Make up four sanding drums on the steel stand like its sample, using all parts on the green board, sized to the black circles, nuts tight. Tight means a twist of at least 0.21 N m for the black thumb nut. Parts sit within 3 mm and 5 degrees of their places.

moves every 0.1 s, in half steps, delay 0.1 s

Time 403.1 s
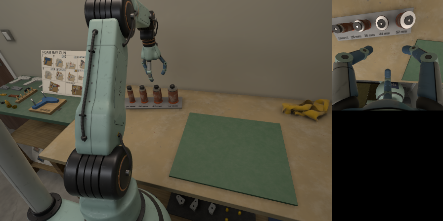C537 R475606466500600500574500433075t500455647i539522647m461523646e464521382

done
